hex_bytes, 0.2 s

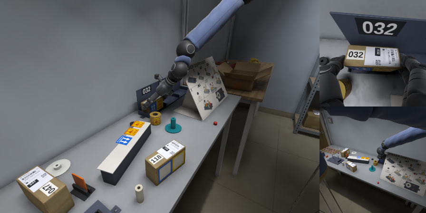R -43 388 831, -50 78 38, 59 -2 81, 140, tips 0 -82 176, 15 80 178, -15 80 178. Base. Camera 458, -1 45 89, 100 3 0

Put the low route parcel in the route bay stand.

8008008008008008000D98007DC7FD8008257FC8008237FD800800800
